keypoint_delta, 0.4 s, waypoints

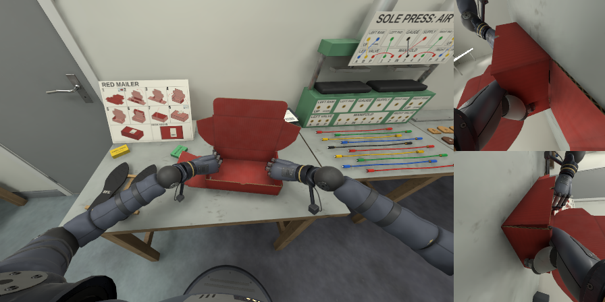R 203 518 386, 6 72 69, -99 -3 12, 5, tips 9 34 124, 20 54 123, 4 55 123, -13 55 120, -28 56 109. L -57 495 435, 12 41 91, -99 1 13, 0, tips 14 -41 123, 22 -53 126, 5 -53 124, -13 -47 121, -28 -49 110. Base. Head 6 46. Camera 545, 0 71 70, 100 0 0

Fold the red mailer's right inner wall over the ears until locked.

R500534498497491507507493505t500502500i499500500m500499499r500500500l500500500 L497520499491502500500503499t504470485i498521491m500507496r501505498l500500500 B500500500
